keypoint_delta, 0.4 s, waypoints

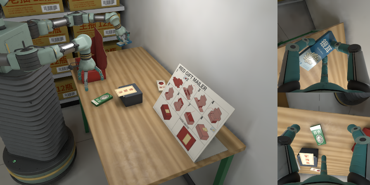R -283 690 1079, 0 100 -2, 3 2 100, 136, tips 0 -76 147, 66 38 147, -65 38 147. L -111 738 1801, 35 90 26, 72 -44 53, 52, tips 0 29 145, 33 -15 146, -33 -14 146. Base. Camera 828, 0 58 82, 100 0 0

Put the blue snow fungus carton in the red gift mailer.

R500500500499500497499499506t500500500i499499500m501499500 L500500500489508493511494509t500500500i489502498m510502498 B502487511
